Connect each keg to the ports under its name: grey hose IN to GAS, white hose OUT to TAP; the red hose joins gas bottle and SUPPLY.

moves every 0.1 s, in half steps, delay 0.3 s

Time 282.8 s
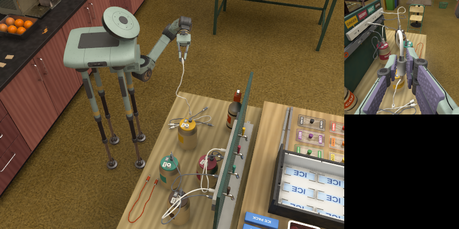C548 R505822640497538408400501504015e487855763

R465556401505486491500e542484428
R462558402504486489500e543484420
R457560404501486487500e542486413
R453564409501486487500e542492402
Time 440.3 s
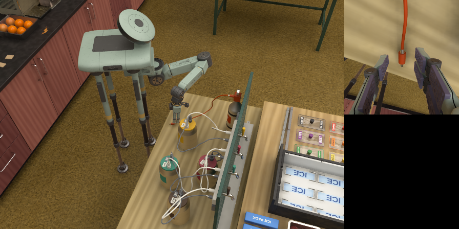C548 R492944632493600499510500400038e546879708

R500516500
R500510500
Re503510499
hold
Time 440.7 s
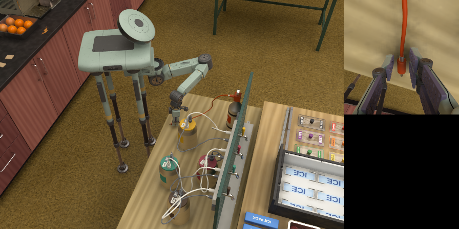C548 R491951632494600499509500400027e546881706

hold
R499500502500500500473
hold
R500500500
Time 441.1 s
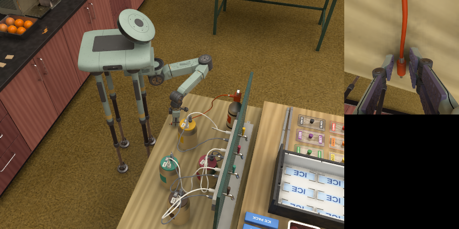C548 R491952632494600499509500400027e547882706

hold
hold
hold
hold
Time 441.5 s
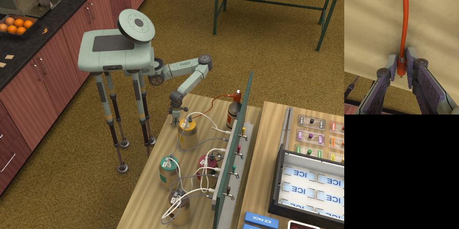C548 R491952632493600499509500400016e547882706

hold
hold
R500488500
R500472500
R503446499
